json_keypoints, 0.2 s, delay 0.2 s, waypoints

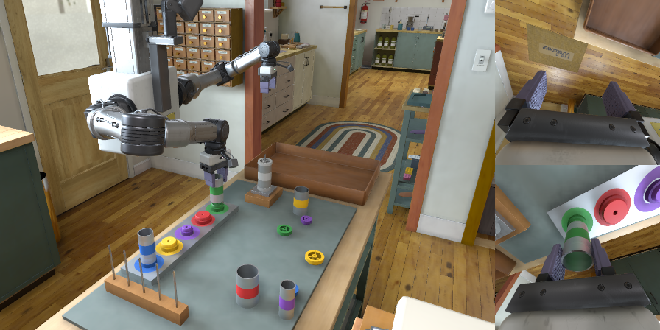R 379 -135 962, 0 0 -100, -37 -93 0, 44. L 345 517 1135, 0 0 -100, 0 -100 0, 94. Base. Camera 878 -1160 1513, -32 86 -40, 93 36 0
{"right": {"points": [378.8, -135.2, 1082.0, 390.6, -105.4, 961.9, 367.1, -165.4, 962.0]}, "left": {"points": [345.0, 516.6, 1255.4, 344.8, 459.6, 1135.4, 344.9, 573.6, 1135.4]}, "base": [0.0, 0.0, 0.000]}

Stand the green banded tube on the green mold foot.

{"right": {"points": [378.5, -135.4, 1077.5, 390.1, -107.9, 957.5, 367.7, -162.9, 957.5]}, "left": {"points": [345.0, 516.7, 1255.4, 345.0, 459.7, 1135.5, 345.1, 573.7, 1135.4]}, "base": [0.0, -0.1, 0.000]}
